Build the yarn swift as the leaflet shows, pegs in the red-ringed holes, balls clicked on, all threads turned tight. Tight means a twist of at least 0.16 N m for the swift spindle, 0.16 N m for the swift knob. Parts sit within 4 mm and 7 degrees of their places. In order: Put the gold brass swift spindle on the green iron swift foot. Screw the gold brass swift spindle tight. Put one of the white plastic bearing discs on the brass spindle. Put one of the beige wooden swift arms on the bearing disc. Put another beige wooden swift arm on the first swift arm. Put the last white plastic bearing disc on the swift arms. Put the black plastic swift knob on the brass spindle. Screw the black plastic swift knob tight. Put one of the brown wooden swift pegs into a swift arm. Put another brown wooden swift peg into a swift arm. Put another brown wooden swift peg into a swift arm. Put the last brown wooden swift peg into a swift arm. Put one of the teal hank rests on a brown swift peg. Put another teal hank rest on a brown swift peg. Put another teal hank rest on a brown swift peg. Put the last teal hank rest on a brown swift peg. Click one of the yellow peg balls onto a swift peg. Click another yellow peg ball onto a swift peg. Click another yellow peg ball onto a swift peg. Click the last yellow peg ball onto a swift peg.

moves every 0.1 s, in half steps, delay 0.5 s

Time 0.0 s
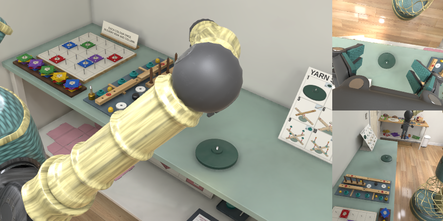C537 R529691519500600500433500574112e518596405

hold
R500494500
R500482500e500482500
R498466500e502464500
R498454502e500454500
R498446502e496454499
R500450500e496456499
R500456500e500458500
R500460500e500458500
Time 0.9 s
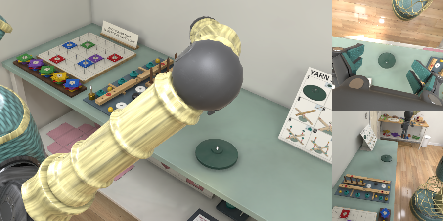C537 R529687518500600501433500574112e518592405

R500460502e500458500
R498464500e502462502
R498476500e504468503
hold
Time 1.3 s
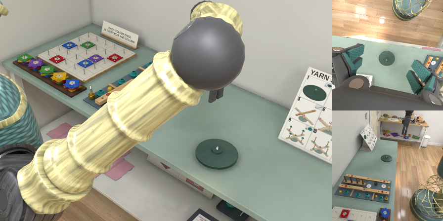C537 R529676519500600501433500574112e518582405

hold
hold
hold
hold
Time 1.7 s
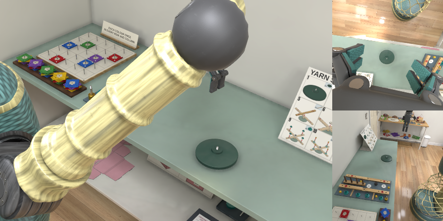C537 R529669519500600500433500574112e518575405

R483506506500500500460
R464514513500498500460
R438522521500498500460
R419530527500498500460e486484542
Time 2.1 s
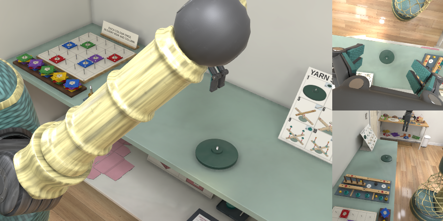C537 R529669519500600500433500574112e518573405

R409534529500496500470e487486551
R407536531500496500500e482486558
R407536531500496500500e477484561
R405536531e474484565
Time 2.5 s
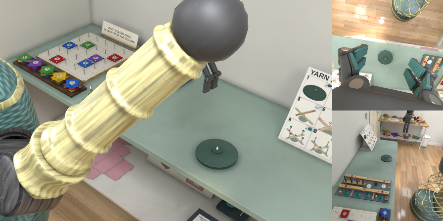C537 R522672521500600501432500574075e516571409

R405536531500496502500e472486569
R407536531e470490570
R407538531500496502500e467492572
R406536533e465492574
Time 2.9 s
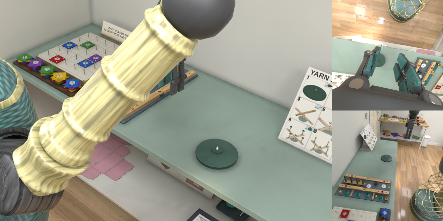C537 R505679527501600500431501572046e514569418

R407536531502498500500e461494575
R405536531502496500500e459494577
R407536531500496502500e454498578
R409536531500496502500e450502578
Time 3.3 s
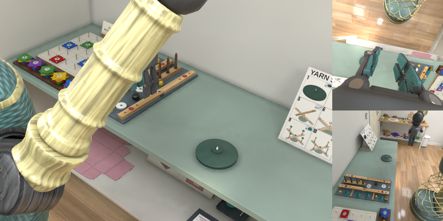C537 R482688535501600499428501570046e505565438

R411534532e451504572
R415532528502498500500e452506570
R426528524502498500500e457506560
R441522520500498502500e465508547
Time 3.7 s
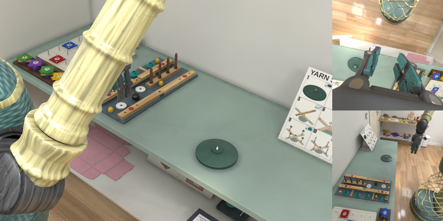C537 R461696542501600499427501568046e495563456

R460516514500498502500
R477510509
R489502505
R496500501
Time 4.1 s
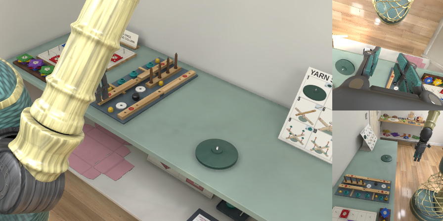C537 R443703549501600500425501567046e484564471

hold
hold
B500500502
B500500509
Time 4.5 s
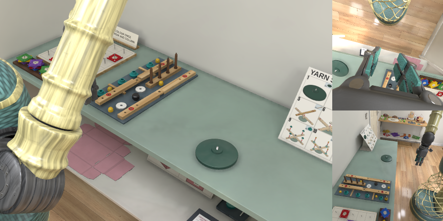C537 R437706551500600500425501566046e480565476

B500500518
B500500528
R498500502 B500500537
B500500546
R498500502500498500500 B500500554
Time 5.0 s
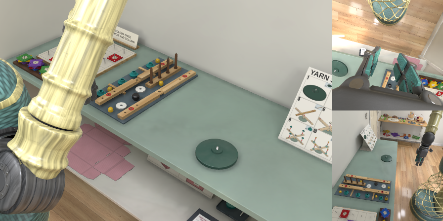C537 R437706551500600500425500566046e480565476

B500500561
B500500567
B500500572
B500500576
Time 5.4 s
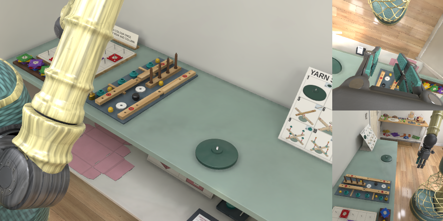C537 R428706555500600500420500560046e477565484

B500500579
R498500500 B500500579
B500500580
B500500580
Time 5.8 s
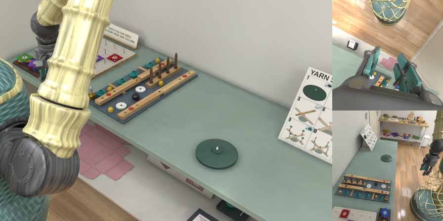C537 R404706563500600500409500541046e465565506

B500500578
B500500575
B500500570
B500500566
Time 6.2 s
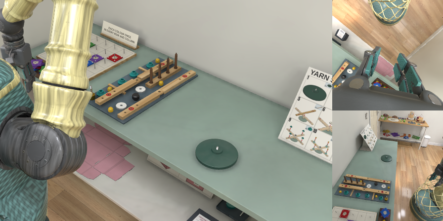C537 R374706565500600500402500518046e447565525

B500500558
B500500550
R502498500 B500500542
B500500534
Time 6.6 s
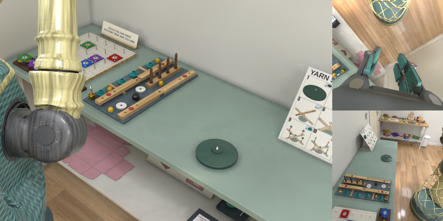C537 R346706561500600500400500495046e427565538

R502500500 B500500526
B500500516
R502500500 B501500506
B505500501
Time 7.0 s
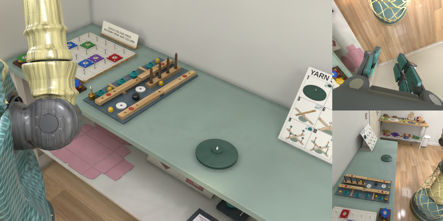C537 R328706554500600500402500479046e414565543

B514500500
R500500502500502500500 B524500499
R497502506 B534500499
B542500500
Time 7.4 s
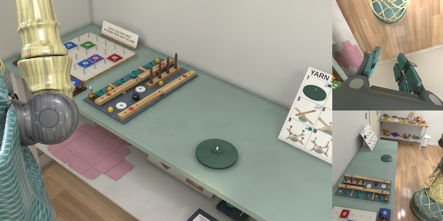C537 R320706550500600500404500471046e406565546

B550500500
B556500500
B561500500
B566500500
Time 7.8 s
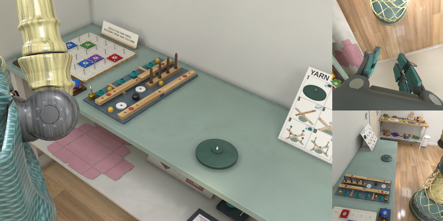C537 R319705557500600500404500472046e405565555

B567500500
B567500500
B565500500
B562500500
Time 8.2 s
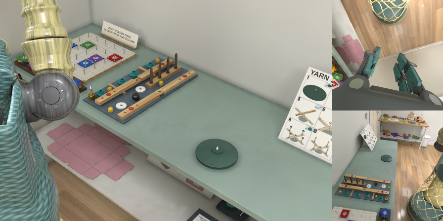C537 R316705576500600500404500472046e402565572

B556500500
B552500500
B544500500
R500500498 B534500500
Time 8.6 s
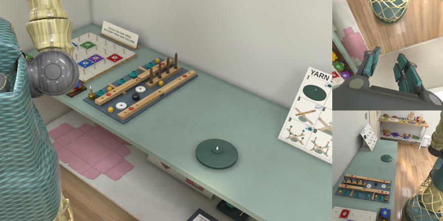C537 R310705608500600500404500472046e396565607

B525500500
B515500500
B505500499
B501500494
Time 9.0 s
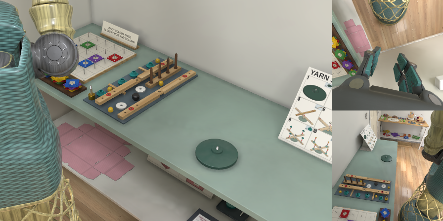C537 R306706632500600500404500472046e393565630

B500500486
B499500477
R502500502 B499500468
B500500459
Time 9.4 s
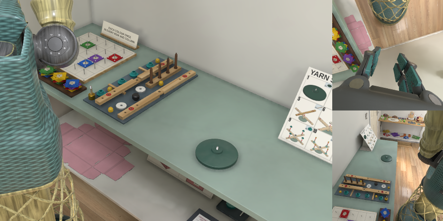C537 R305706641500600500404500472046e391565637

R502498498 B500500451
R502500500 B500500444
B500500438
B500500432
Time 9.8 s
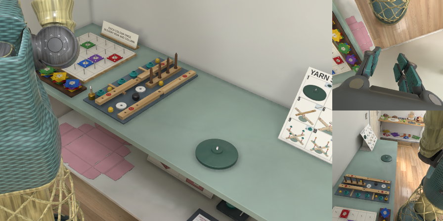C537 R310706644500600500403500477046e398565635

B500500428
B500500424
R502500500 B500500422
B500500419
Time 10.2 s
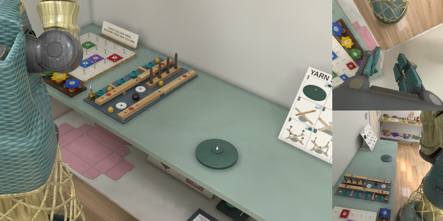C537 R328706651500600500400500492046e414565628

B500500418
B500500419
B500500420
B500500423
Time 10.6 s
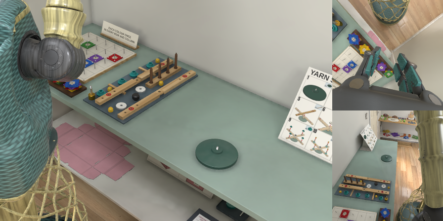C537 R355706656500600500401500515046e434565614

B500500427
B500500430
B500500436
R498500502 B500500442
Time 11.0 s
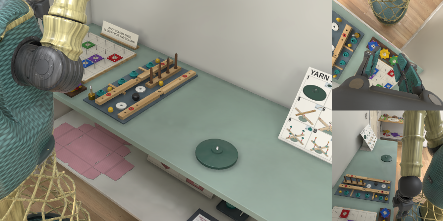C537 R385706655500600500408500539046e452565595

B500500449
B500500456
R498500500 B500500465
B500500473
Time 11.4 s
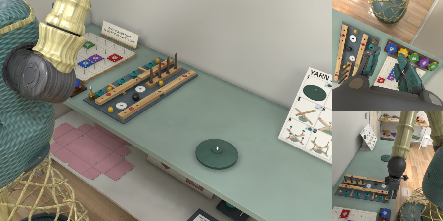C537 R408706648500600500417500556046e460565579

B500500482
R498500502 B500500491
hold
hold
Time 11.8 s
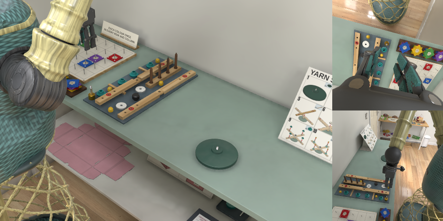C537 R427706639500600500428500569046e467565561

hold
R500498500
hold
hold
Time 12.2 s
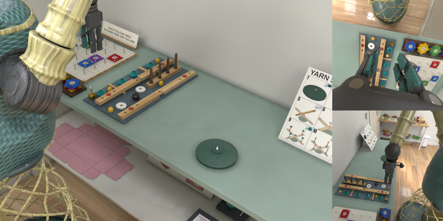C537 R432706636500600500431500573046e467565558

hold
R498504502
R495510503
R493528505500498500500
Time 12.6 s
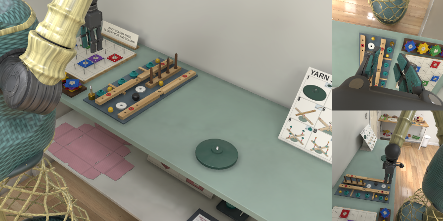C537 R431706636500600500431500573046e467565558

R491548507
R489570506500498500500e486528555
R489586506500498500500e482536566
R489592506500496500500e476538571
R489590506e472540571
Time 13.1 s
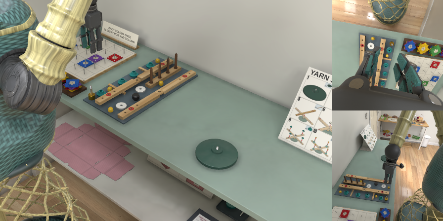C537 R431707637500600500431500572046e466566561

R489584506502498500500e470542566
R491580507502498500500e473542561
R493568505e489542551
R493554503500498500500e505542537
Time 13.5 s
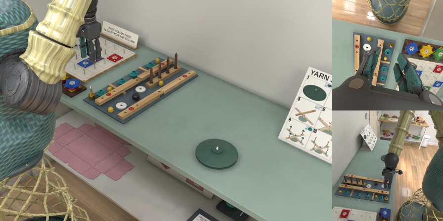C537 R429721638500600500430500571046e464571570

R496538501e513532524
R496524501e510522516
Re505508507
R498502500
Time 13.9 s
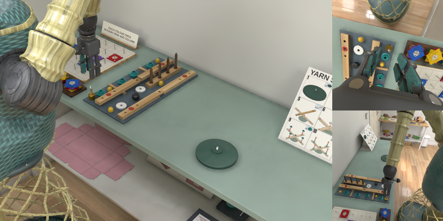C537 R427742640500600500428500570046e458583588

R500500500
hold
hold
hold
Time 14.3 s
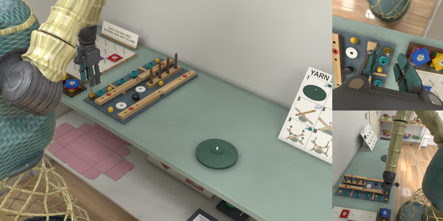C537 R426749641500600500428500569046e460588591

R500526500e514526512
R500554498e531552525
R502568498e540568532
R502566500e540570528
R498554500e537562522
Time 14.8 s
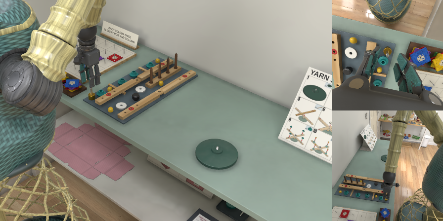C537 R426750641500600500428500569046e461588592

R498538500e533548513
R500518500e520526505
Re506510501
hold
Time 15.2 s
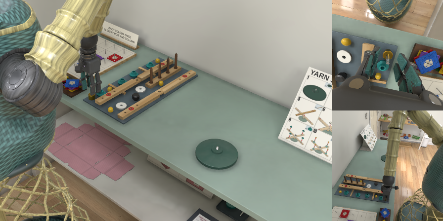C537 R426763641500600499428500569046e469602598

hold
R500500500502500500460
R500502500502500500460
R500500500500500500460
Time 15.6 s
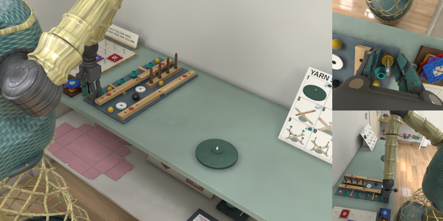C537 R426768641500600500428500569046e474609599

R498500500500500500490
R500500500500500500490
R500500500500500500490
hold
